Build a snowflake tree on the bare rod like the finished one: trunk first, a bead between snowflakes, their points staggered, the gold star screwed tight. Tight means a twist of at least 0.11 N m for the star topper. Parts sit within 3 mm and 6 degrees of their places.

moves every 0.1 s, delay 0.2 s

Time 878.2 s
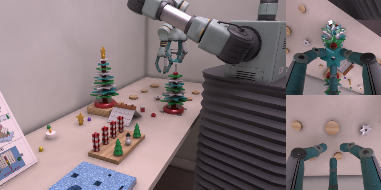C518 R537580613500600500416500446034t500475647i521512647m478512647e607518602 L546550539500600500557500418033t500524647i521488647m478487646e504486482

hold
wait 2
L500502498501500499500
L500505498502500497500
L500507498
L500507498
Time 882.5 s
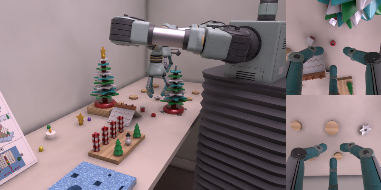C518 R537580612500600500416500446034t500475647i521512647m478512647e607518602 L519594518500600500599500488050t500533647i528484647m472483647e489518457

L501513500
hold
hold
hold
hold
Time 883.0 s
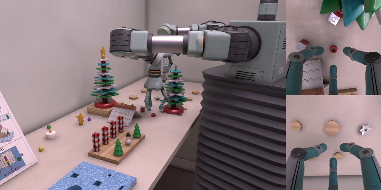C518 R537580612500600500416500446034t500475647i521512647m478512647e607518602 L518604518500600500599500487050t500533647i528484647m472483647e489523457

hold
hold
L502498500
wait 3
L501502499t500495500i495503500m505503500
L500506499
L500511498t500495500i495503500m505503500
L500514499t500499499i498501499m502501499
L501515499t500495499i494504498m506504498
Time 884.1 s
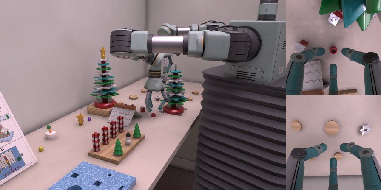C518 R537580612500600500416500446034t500475647i521512647m478512647e607518602 L518606518500600500599500487040t500528647i524486647m476486647e489525457

L501515499t500497500i498501500m501501500
L501512499t500498500i497502499m503502499
L501508500t500500501i501499501m499499501
L501504500
hold
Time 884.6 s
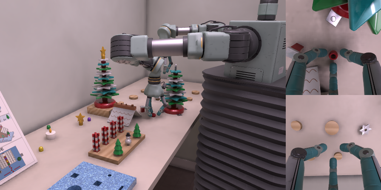C518 R537580612500600500416500446034t500475647i521512647m478512647e607518602 L518613517500600500599500487032t500525646i520488646m480488646e489529458

hold
hold
Lt500494500i496503500m504503500
hold
Lt500494500i495503500m504503500
Lt500494500i495503500m505503500
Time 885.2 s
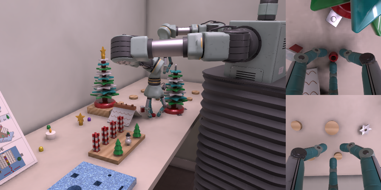C518 R537580612500600500416500446034t500475647i521512647m478512647e607518602 L518613517500600500599500487027t500521647i519489647m481489647e489529458

Lt500494500i495502500m505503500
Lt500494500i495503500m505503500
Lt500497498i496502498m503502498
Lt500495496i492505495m508504495
Lt500492495i488507493m512507493
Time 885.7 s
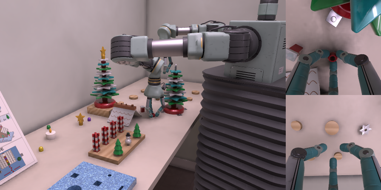C518 R537580612500600500416500446034t500475647i521512647m478512647e607518602 L518613517500600500599500487018t500516648i515491648m484491648e489529458

Lt500491496
Lm511506494
Lm511505495
R500501496t500495500i504502500m497502499 L501493500
R498505489 L501483500
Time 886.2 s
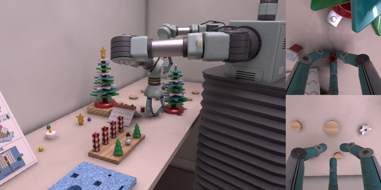C518 R537580612500600500416500446034t500475647i521512647m478512647e607518602 L518613517500600500599500487017t500515646i515492647m485492646e489529458

R494513476500498500500m497502500 L501467500500502500500
R488520461500496500500 L502452500500506500500
R483523448500494500500 L503438501500510500500
R480521440500492501500 L504429501500514500500
R482521444500492501500 L507424503499519500500
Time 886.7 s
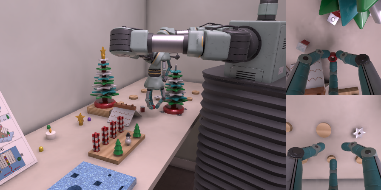C518 R533587600500600500418500443042t500471647i525514647m475514647e603523599 L518597518500600500598500481017t500515646i515491647m485492646e489518457

R487524457500493500500 L510423506499523500500
R493526475500496500500 L515425510499525500500
R497525488 L521428515500525500500
R500518496499499501500 L529437521500523500500
L537450526499520500500
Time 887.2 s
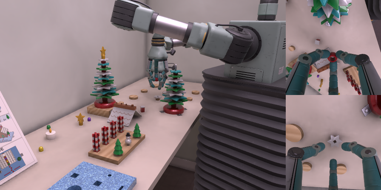C518 R527598582500600500424500435043t500471647i525514647m475514647e596530593 L523562521500600500585500448017t500515646i515491647m485492646e494495458

R502502501 L542468530499516500500
L545484533500513500500
R501499500 L541495529500509500500
L530501522500505500500
R501498499 L518502512
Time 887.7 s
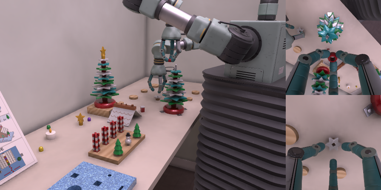C518 R527601582500600500424500435043t500471647i525514647m475514647e596532593 L541548535499600500569500427017t500515646i515491647m485492646e503485477

hold
L503500500
hold
hold
hold
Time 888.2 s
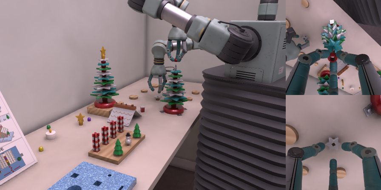C518 R527601582500600500424500435043t500471647i525514647m475514647e596532593 L546549539500600500568500426017t500515646i515491647m485492646e505485482

hold
hold
R501499500
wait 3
R502501499 L500500499502500498500
R502505499501500500500 L500502498504500497500t500493497i489507494m511504495
R502512498 L500504497505500496500
R501517498 L501504497505501496500
